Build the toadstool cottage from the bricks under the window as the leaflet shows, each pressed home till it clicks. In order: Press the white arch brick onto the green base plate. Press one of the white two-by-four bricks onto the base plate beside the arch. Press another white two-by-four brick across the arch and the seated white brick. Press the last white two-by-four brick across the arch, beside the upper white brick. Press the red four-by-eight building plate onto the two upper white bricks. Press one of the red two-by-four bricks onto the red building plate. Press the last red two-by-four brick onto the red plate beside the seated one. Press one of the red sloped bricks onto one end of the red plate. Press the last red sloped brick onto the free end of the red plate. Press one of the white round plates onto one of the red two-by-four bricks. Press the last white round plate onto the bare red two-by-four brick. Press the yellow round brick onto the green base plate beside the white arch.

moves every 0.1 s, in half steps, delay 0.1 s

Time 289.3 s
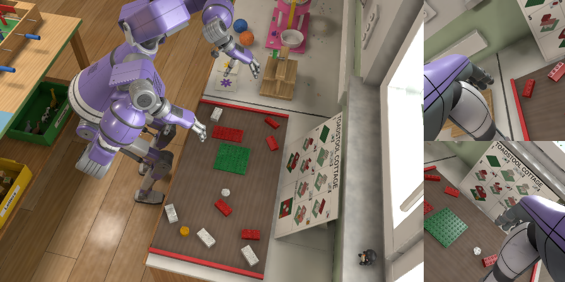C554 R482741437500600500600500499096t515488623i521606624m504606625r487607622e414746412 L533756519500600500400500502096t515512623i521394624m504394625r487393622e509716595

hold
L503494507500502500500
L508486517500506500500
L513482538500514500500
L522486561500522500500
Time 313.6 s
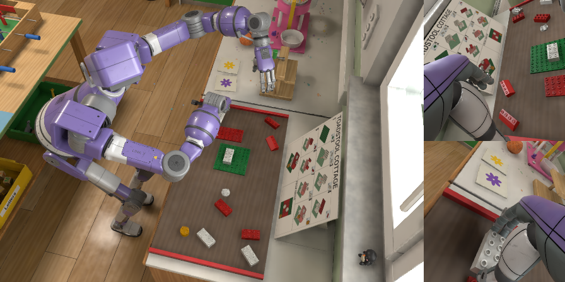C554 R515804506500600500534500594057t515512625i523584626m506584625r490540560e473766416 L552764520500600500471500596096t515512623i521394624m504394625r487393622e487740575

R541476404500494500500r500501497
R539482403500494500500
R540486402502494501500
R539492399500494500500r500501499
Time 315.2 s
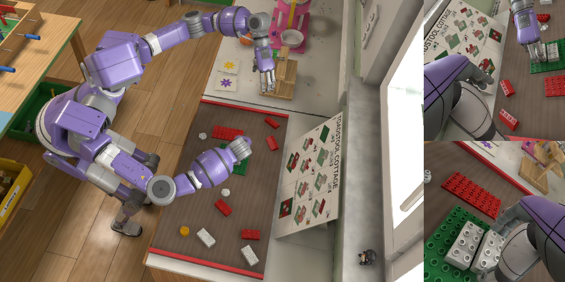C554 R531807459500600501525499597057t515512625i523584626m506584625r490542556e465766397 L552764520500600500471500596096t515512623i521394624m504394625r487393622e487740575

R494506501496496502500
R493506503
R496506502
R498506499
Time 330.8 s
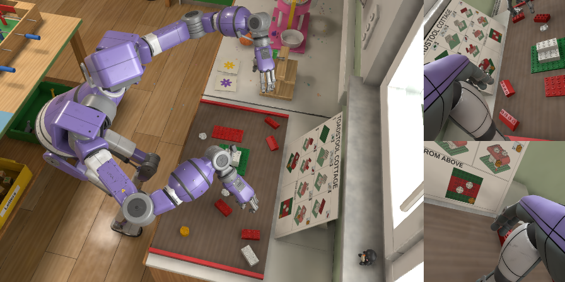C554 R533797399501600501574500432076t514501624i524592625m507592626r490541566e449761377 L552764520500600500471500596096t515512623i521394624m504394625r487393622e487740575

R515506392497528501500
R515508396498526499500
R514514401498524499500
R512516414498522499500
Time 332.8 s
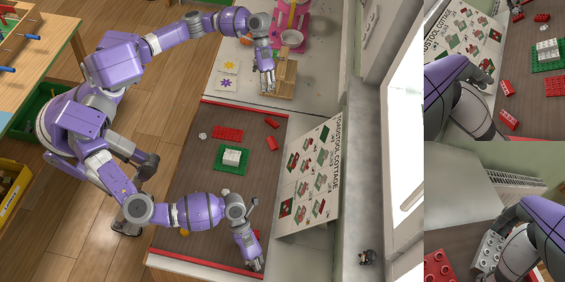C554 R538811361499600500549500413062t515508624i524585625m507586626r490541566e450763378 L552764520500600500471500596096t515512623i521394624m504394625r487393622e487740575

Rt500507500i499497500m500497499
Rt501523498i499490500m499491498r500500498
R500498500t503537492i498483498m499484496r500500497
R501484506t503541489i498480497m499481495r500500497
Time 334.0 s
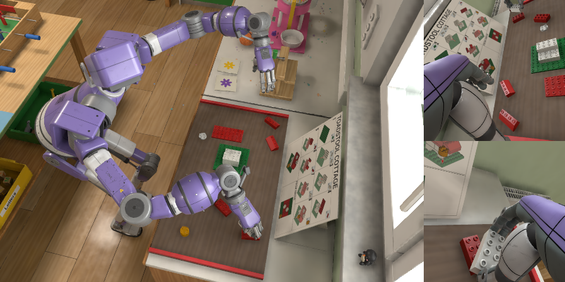C554 R536796388500600499565499424057t515512624i524584626m507584625r490542558e451759377 L552764520500600500471500596096t515512623i521394624m504394625r487393622e487740575

R492478605502478501500e521498519
R489484609502476501500e526500525
R490486607500476500500e526496525
R490490607500476500500
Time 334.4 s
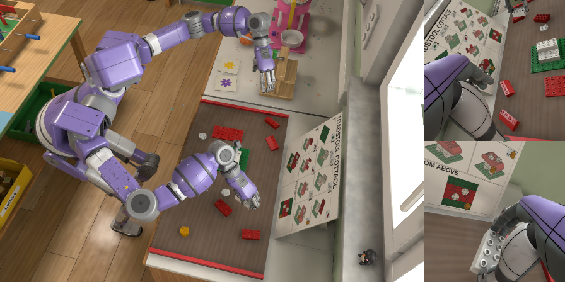C554 R534792411500600500577500436057t515512624i524584626m507584625r490543557e456758382 L552764520500600500471500596096t515512623i521394624m504394625r487393622e487740575

R491490610500476500500
R489494609502476501500
R488498610502476501500
R489504609500476500500e532502546
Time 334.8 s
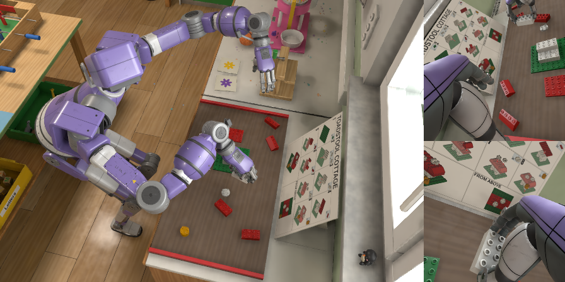C554 R531790434500600500587500451057t515512624i524584626m507584625r490543557e463760391 L552764520500600500471500596096t515512623i521394624m504394625r487393622e487740575

R489508606500476500500e531502547
R489516599500476500500t505540489r500501499e526508547
R488526589502478501500e520516542
R491534571503482499500e513520535
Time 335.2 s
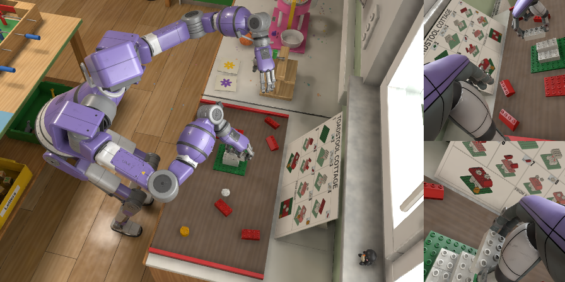C554 R529793456500600499595499467057t515512624i524584626m507584625r490543556e469761401 L552764520500600500471500596096t515512623i521394624m504394625r487393622e487740575

R492540548501488498500e504522522
R493538524500492500500
R494532508
R498518499
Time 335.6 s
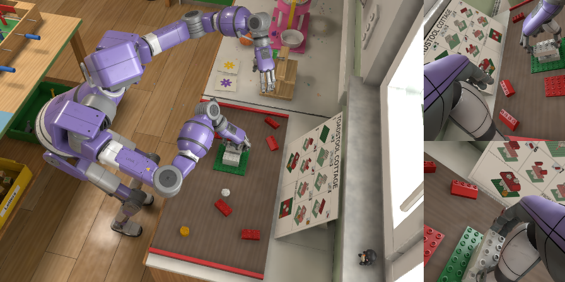C554 R527801465500600500597500476057t516512625i524584626m507584625r490544556e469765404 L552764520500600500471500596096t515512623i521394624m504394625r487393622e487740575

hold
hold
hold
R497504493503498499500
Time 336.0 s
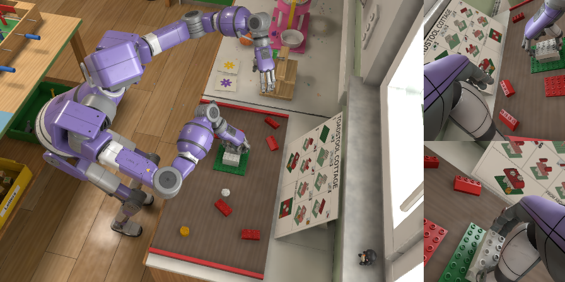C554 R527802465500600500597500476057t516512625i524584626m507584625r490544556e469766404 L552764520500600500471500596096t515512623i521394624m504394625r487393622e487740575

R493506488504496501500
R494508491503496502500
R498506496
R501506498
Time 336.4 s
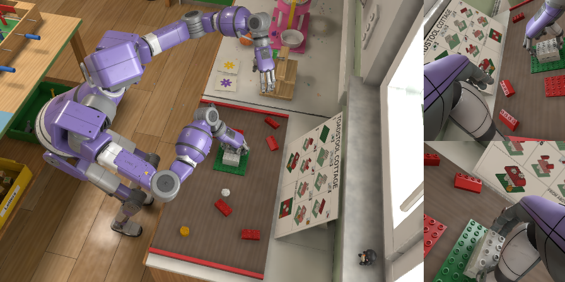C554 R526804464499600502598501478057t516512625i524584626m507584625r490544556e467767401 L552764520500600500471500596096t515512623i521394624m504394625r487393622e487740575

R501504498
R498504499
R497502501t502540489
R498502499
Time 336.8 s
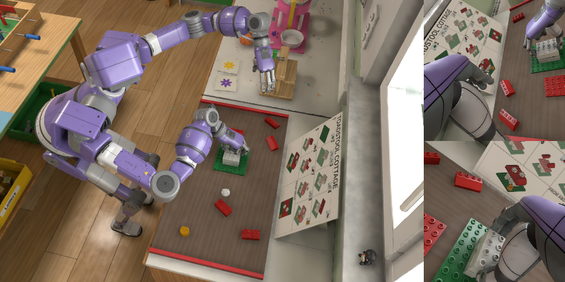C554 R526804463500600502597501478057t516512625i525584626m507584625r490544556e467767401 L552764520500600500471500596096t515512623i521394624m504394625r487393622e487740575

hold
R501502498
R502504501
R502510501
R500518500
R500522500
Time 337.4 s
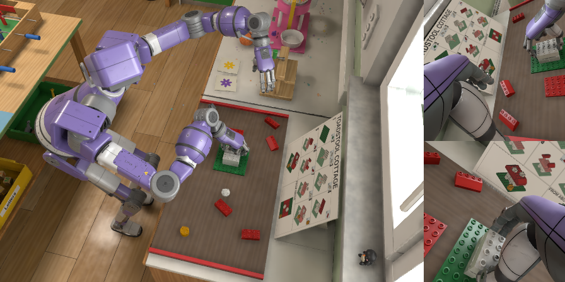C554 R526804464500600502597500478057t516511624i524584625m507584625r490544556e467768401 L552764520500600500471500596096t515512623i521394624m504394625r487393622e487740575

R499526497
R501530498501500506500
R500534500500500507500
R498530499497500501500
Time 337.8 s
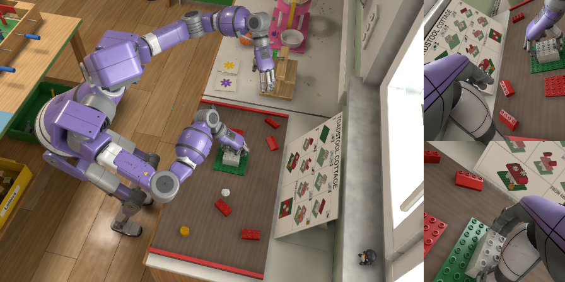C554 R526805464499600503597502477057t515510624i524583625m507583624r490544556e467768402 L552764520500600500471500596096t515512623i521394624m504394625r487393622e487740575

R496528499497500493500
R498520499499500497500
R498510499499498504500
R498506499
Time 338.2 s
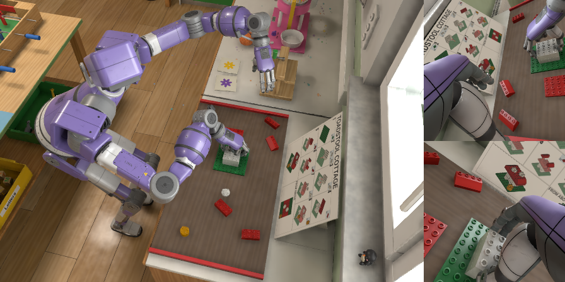C554 R526805464501600502597499478057t515511624i524583625m507583624r490544556e467769401 L552764520500600500471500596096t515512623i521394624m504394625r487393622e487740575

R498502499499500504500e503492499
R498500499
hold
hold
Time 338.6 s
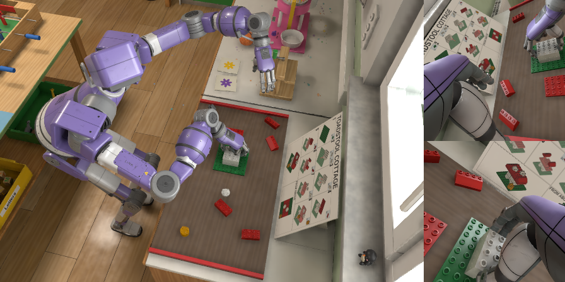C554 R526805463500600502597500478057t515511624i525583625m507583625r490544556e467768401 L552764520500600500471500596096t515512623i521394624m504394625r487393622e487740575

R500502500 Lm500501500
Li498500500m500515500r500508501
Li496500500m500547485r500538496
Li495500500m501554465r502562471
Lm502539454r502551450
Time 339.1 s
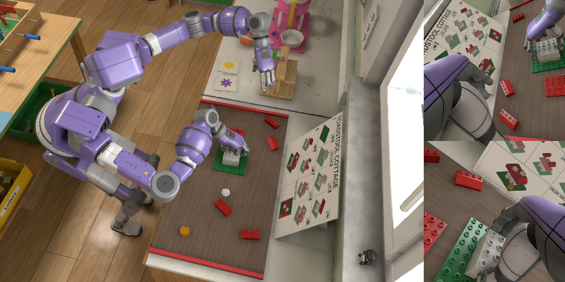C554 R526805463500600502597500478057t515511624i525583625m507583625r490544556e467767401 L552764520500600500471500596080t515512623i517394624m504441609r487436614e487740575

Li498500500m502516466r503525456
Lr501504475
hold
Lr500499496
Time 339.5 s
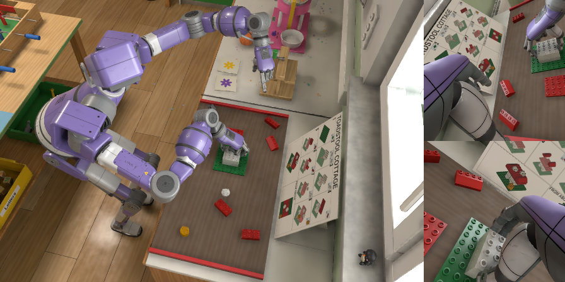C554 R526805463500600502597500478057t515511624i525583625m507583625r490544556e467767401 L552764520500600500471500596072t515512623i515394624m506457575r490460568e487740575

Rt501522497i499490499m499490498 L496502495500502500500t500495501i500505501
R500500500t501500500i500499500m500499500 L486508488500506500500t500489502i500511502r500500499
Rt500499500i500501500m500501500 L476520479500510500500t500488501i500512501
Rt500499500i500501500m500501500 L467538470498516499500t500489499i500513494
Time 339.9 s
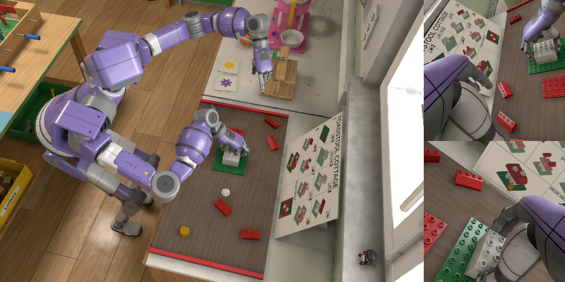C554 R526805463500600502597501478061t515508624i525584625m507584625r490544556e467767401 L549766518500600500475500597056t515502625i515405626m506457575r490460566e486742576

R500498500t500499500i500502500m500502500 L460554463497520501500t500490493i500511489
R500496500t500498500i500503500m500503500 L454566457497522501500t500489486i500505492
R500492500t500492499i500508500m500508500r500498504 L449572454497524501500t500496493i500504492
R500486500t500493500i499507500r500497506 L449574454497524501500t500497494
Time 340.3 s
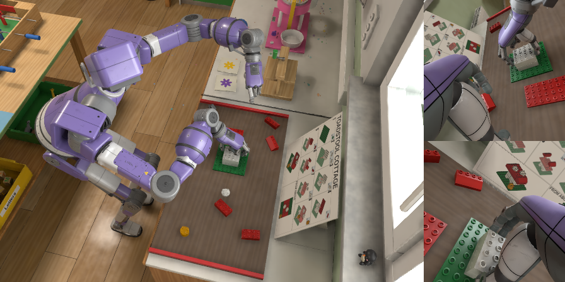C554 R526804463499600502597501478069t515505624i525589625m507589625r490543557e467767401 L540780509500600499492501600037t516489614i515417615m506457575r490460566e485748578

R500478493500498500500t500496500i499503500m499504501r500497507 L451576455499522502500t500497497i500503498m500500499e497526501
R500470478500494500500t500500501m499499500r500499505 L451578455500522500500t500498496i500500499
R500464454500490500500t500501500m500499500r500500504 L453574459498522499500
R498460428500484500500 L456572461497520501500
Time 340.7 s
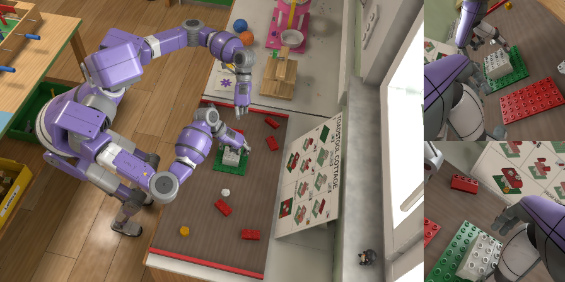C554 R526798458499600502598501482076t515501625i524592625m506592625r490540564e466764397 L529796499500600498509502600034t516487610i516419611m506457574r490460566e485755577

R496462413500478500500e453472423 L466562468497516501500
R496462403500476500500r500500501 L472554474499514502500
R497464397498474499500 L479542481500510500500
R498468392498474499500 L486534488500506500500
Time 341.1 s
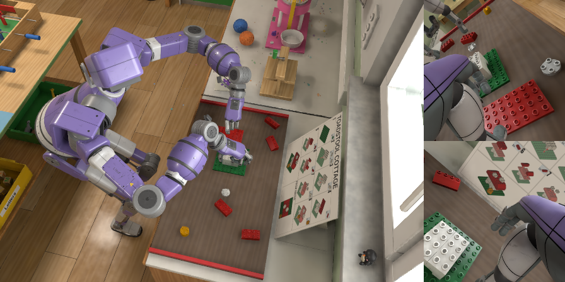C554 R525790438500600501600500499075t515501624i524592625m507592625r490540566e454759380 L523808493499600497519503598034t516487610i516419611m506457574r490460566e485761575

R497474394500474500500 L494522494
R496478396500474500500
R497482401500476500500e445482460 L500502500
R496488413498478499500
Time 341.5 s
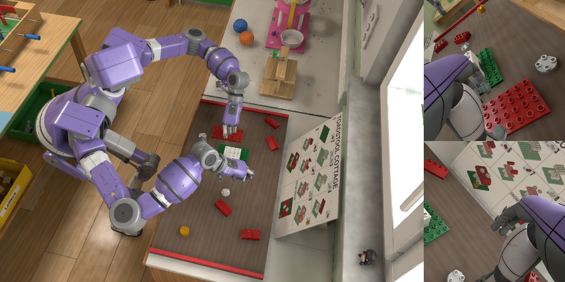C554 R525785416500600501598500518075t515501624i524592625m507592625r490540566e441756369 L522811492499600497520503598034t516487610i516419611m506457574r490460566e485762574

R498498428498482499500i500501500
R499512451500488500500
R500514468500492500500
hold
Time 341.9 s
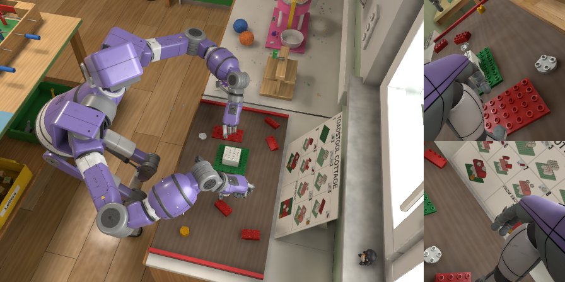C554 R524786404500600501596499528076t515501624i524593625m507592625r490540566e435756366 L522811492499600497520503598034t516487610i516419611m506457574r490460566e485762574

hold
hold
hold
L501510498498502499500
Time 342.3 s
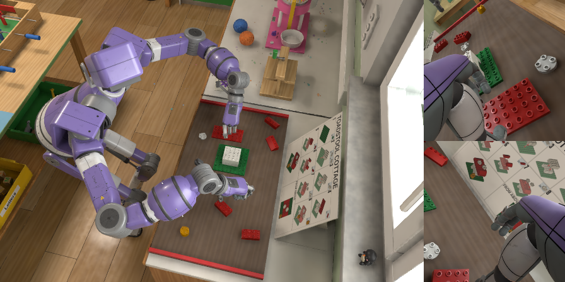C554 R524786404501600500596499528076t515501624i524593625m507592625r490540566e435756366 L522811492499600497520503598034t516487610i516419611m506457574r490460566e485762574

L502522497498504499500
L502524497
L503518499500502500500
L500512500e502498497
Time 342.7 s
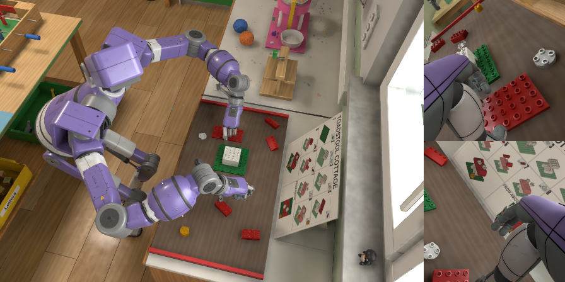C554 R524786404501600500596499528076t515501624i524593625m507592625r490540566e435756366 L522815492500600496522504598034t516487610i516419611m506457574r490460566e485764573

L500508500
L500508500
hold
Lt500498498i500503496
Lt501496497i501505496
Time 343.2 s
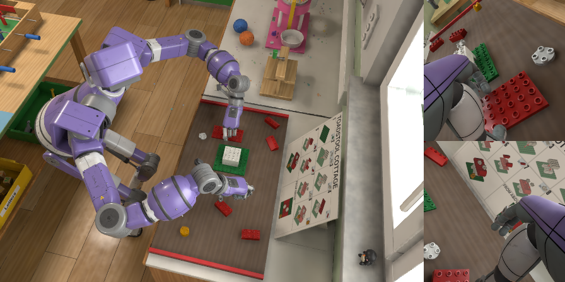C554 R524786404501600500596499528076t515501624i524593625m507592625r490540566e435756366 L522815492500600497522503598034t516487609i516419611m506457574r490460566e485763573

Lt501494498i501505498
Lt501496499i500499501
Lt500498500i500503500r500500499
Lt500495499i500506498m500500497r500500497
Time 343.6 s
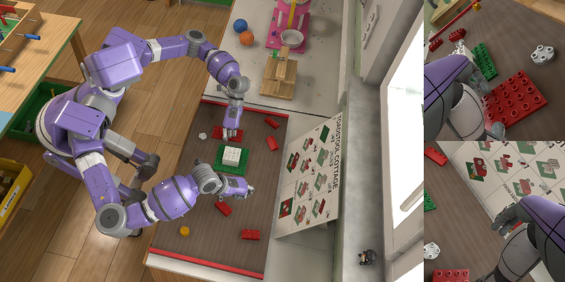C554 R524786404501600500596499528076t515501624i524593625m507592625r490540566e435756366 L522816492500600496522504597029t516483607i516421609m506457574r490460566e485763573

L501498498t500493499i501509497
L501484498500496500500m500500497r500500497
L501468496500492500500t501492498i502510497m500500497r500500497
L501456488500482500500m500500497r500500497
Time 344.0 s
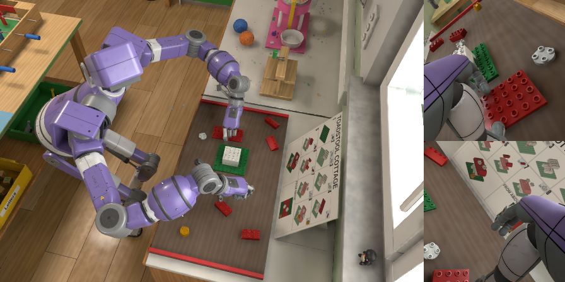C554 R524786404501600500596499528076t515501624i524593625m507592625r490540566e435756366 L523814492500600496520504598029t516483607i516422608m506457570r490460562e485762574

L500452478499472502500m500500497r500500497
L502458475500466500500
L502468475500464500500t500492498m500500497r500499497
L502474475500464500500
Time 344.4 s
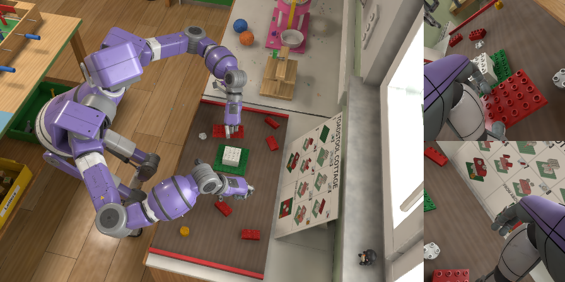C554 R524786404501600500596499528076t515501624i524593625m507592625r490540566e435756366 L523805487500600497499503600029t516483607i516422608m506457567r490460559e486759575

L501480477500464500500m500500497e504480501
L501482474500464500500m500499498r500499499
L501486474500464500500
L501488474500464500500
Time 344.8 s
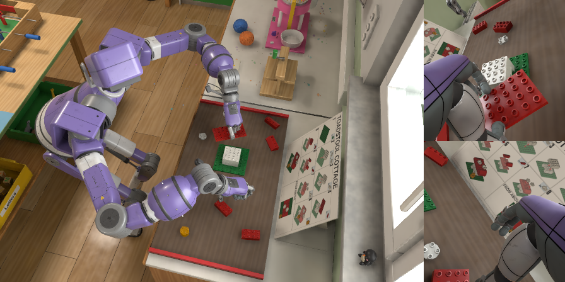C554 R524786404501600500596499528076t515501624i524593625m507592625r490540566e435756366 L523800482501600497473503596030t516483608i516422608m506456563r490458557e487755574

L502488475500464500500m500499499r500499499
L502490475500464500500
L502492475498464499500
L501494474498462499500
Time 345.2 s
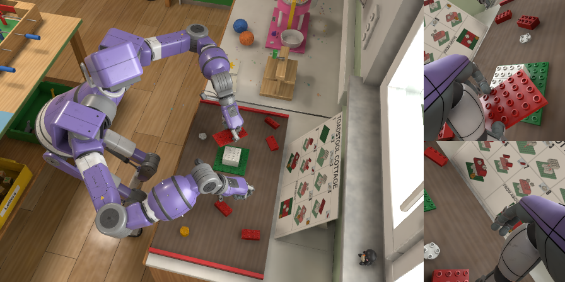C554 R524786404501600500596499528076t515501624i524593625m507592625r490540566e435756366 L524798476502600497448503585030t516483608i516422608m506455563r490457556e490755570

L501494474499462502500
L501496474499464502500
L502498475500464500500e519498462
L502500475500462500500
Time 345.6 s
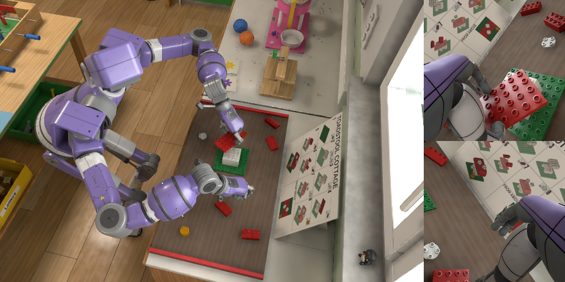C554 R524786404501600500596499528076t515501624i524593625m507592625r490540566e435756366 L524797471502600497427504568030t516483608i516422608m506455562r490457556e493756562

L502500475500462500500
L502502475500464500500
L502504475500464500500
L501510474500464500500
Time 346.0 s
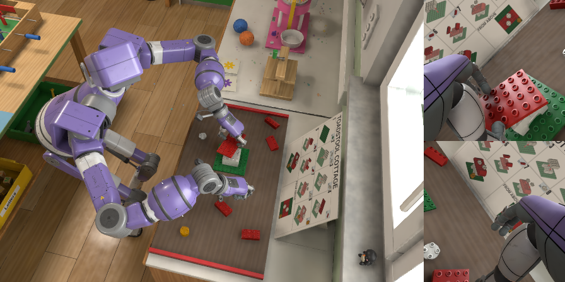C554 R524786404501600500596499528076t515501624i524593625m507592625r490540566e435756366 L525797466503600498411504546030t516483608i516422608m506455562r490457556e497757552

L501514474501466498500
L501520481501474498500
L501522488500482500500e505506472
L501516496
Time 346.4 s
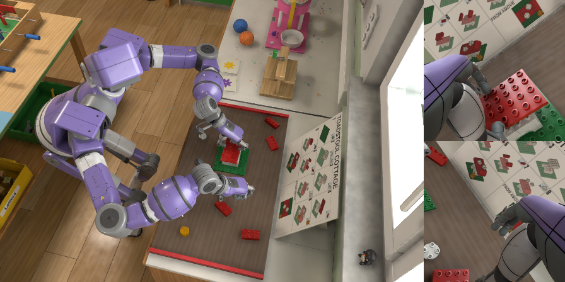C554 R524786404501600500596499528076t515501624i524593625m507592625r490540566e435756366 L525801461504600499403504525030t516483608i516422608m506455562r490457556e499759543

L499504497500498500500
hold
L500500500
hold
